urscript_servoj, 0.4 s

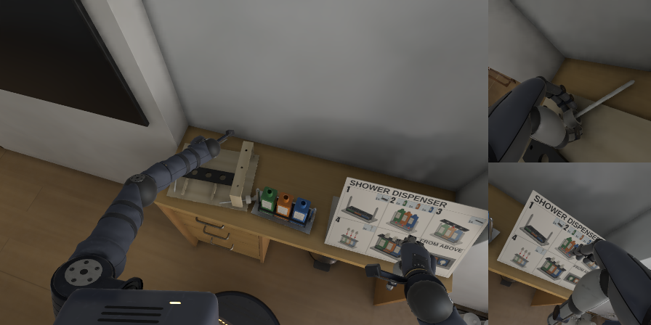R joints 81 92 -86 133 -121 60 -130, 430 -350 1142, 0 0 -100, 100 0 0, 96, tips 15 -12 123, 21 106 124, 4 106 125, -13 107 122, -28 104 102. L joints 54 24 -78 39 29 -62 100, 650 373 840, 1 1 -100, -44 -90 -1, 26, tips 15 -25 125, 24 -66 125, 7 -66 125, -10 -43 56, -22 -42 51. Torso joints 862. Base. Camera 157 -108 1995, 40 24 -89, 42 -90 -6
servoj([1.4113, 1.5972, -1.5076, 2.3227, -2.1164, 1.0401, -2.2639]) # right
rq_move(0) # right
set_thumb([0.015, -0.012, 0.123]) # right
set_index([0.021, 0.106, 0.124]) # right
set_middle([0.004, 0.106, 0.125]) # right
set_ring([-0.013, 0.107, 0.122]) # right
set_little([-0.028, 0.104, 0.102]) # right
servoj([0.9393, 0.4192, -1.3606, 0.6758, 0.5018, -1.0839, 1.7462]) # left
rq_move(185) # left
set_thumb([0.015, -0.025, 0.125]) # left
set_index([0.024, -0.066, 0.125]) # left
set_middle([0.007, -0.066, 0.125]) # left
set_ring([-0.010, -0.043, 0.056]) # left
set_little([-0.022, -0.042, 0.051]) # left
set_torso([0.862])
set_base([0.000, 0.000, 0.0000])

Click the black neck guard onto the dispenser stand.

servoj([0.9386, 0.4154, -1.3605, 0.6691, 0.5010, -1.0810, 1.7457]) # left
rq_move(160) # left
set_thumb([0.015, -0.019, 0.125]) # left
set_index([0.024, -0.070, 0.125]) # left
set_middle([0.007, -0.071, 0.125]) # left
set_ring([-0.010, -0.041, 0.056]) # left
set_base([0.000, 0.000, -0.0005])
